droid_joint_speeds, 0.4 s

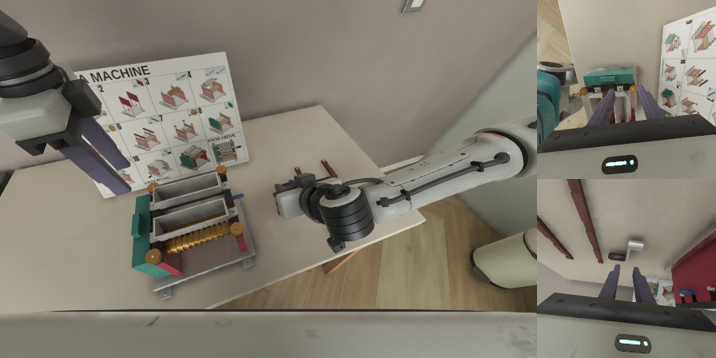R joints 90 31 -116 134 25 -74 -79, 439 -46 66, 67 24 -71, -33 94 1, 30. L joints 110 64 -88 121 -72 102 -6, 361 271 217, -1 0 -100, 91 42 0, 53. Torso joints 382. Base. Head 0 53. Camera 144 0 493, 60 0 -80, 0 -100 0

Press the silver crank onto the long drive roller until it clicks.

[-0.02, -0.01, -0.01, -0.02, -0.03, 0.00, 0.00, 0.77, 0.00, 0.00, 0.00, 0.00, 0.00, 0.00, 0.00, 0.59, 0.000, 0.000, 0.000, 0.000, 0.00, 0.00]
